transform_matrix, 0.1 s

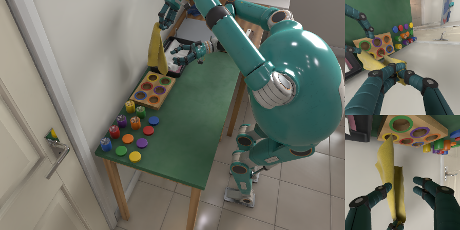R 517 -18 172, 85 50 -18, -51 86 0, 44, tips 0 -31 145, 12 30 147, -12 30 146. L 577 -8 326, 24 66 -71, 25 66 71, 0, tips 0 -1 141, 12 -2 145, -12 -2 146. Base. Camera 181 1010 1009, 21 -62 -76, -94 -33 1
right matrix: -0.159 -0.508 0.846 0.517 -0.093 0.861 0.500 -0.018 -0.983 0.001 -0.184 0.172; gripper: 0.044; thumb: 0.000 -0.031 0.145; index: 0.012 0.030 0.147; middle: -0.012 0.030 0.146
left matrix: -0.938 0.252 0.238 0.577 0.347 0.662 0.664 -0.008 0.009 0.706 -0.709 0.326; gripper: 0.000; thumb: 0.000 -0.001 0.141; index: 0.012 -0.002 0.145; middle: -0.012 -0.002 0.146
base: 0.000 0.000 0.000

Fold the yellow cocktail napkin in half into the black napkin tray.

right index: 0.012 0.031 0.147
left matrix: -0.938 0.252 0.238 0.577 0.347 0.663 0.664 -0.008 0.009 0.705 -0.709 0.326; thumb: 0.000 -0.023 0.125; index: 0.012 0.019 0.133; middle: -0.012 0.019 0.132
